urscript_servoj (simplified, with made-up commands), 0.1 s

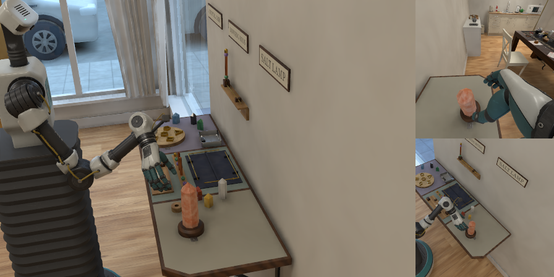R joints 21 5 105 -43 -105 103, 467 -394 214, 51 -21 -84, -38 -92 0, 79, tips 15 0 124, 21 93 126, 4 93 126, -13 93 122, -28 95 107. Torso joints 445. Base. Camera 330 -1784 1049, 17 88 -44, 98 -21 -4
servoj([0.3670, 0.0951, 1.8240, -0.7442, -1.8320, 1.8037])
rq_move(46)
set_thumb([0.015, 0.000, 0.124])
set_index([0.021, 0.093, 0.126])
set_middle([0.004, 0.093, 0.126])
set_ring([-0.013, 0.093, 0.122])
set_little([-0.028, 0.095, 0.107])
set_torso([0.445])
set_base([0.000, 0.000, 0.0000])

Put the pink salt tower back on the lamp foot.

servoj([0.3253, 0.0561, 1.9744, -0.8179, -1.8633, 1.7413])
set_thumb([0.016, -0.001, 0.125])
set_middle([0.004, 0.094, 0.126])
set_ring([-0.013, 0.094, 0.122])
set_base([0.000, 0.000, -0.0001])
